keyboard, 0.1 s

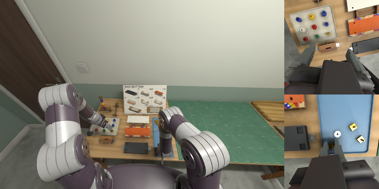R 127 856 275, -3 95 30, 100 0 9, 20. L -273 695 395, 11 97 23, 91 -1 -43, 94. Base. Camera 886, 0 69 72, 100 0 0

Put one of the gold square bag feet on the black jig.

R> x20
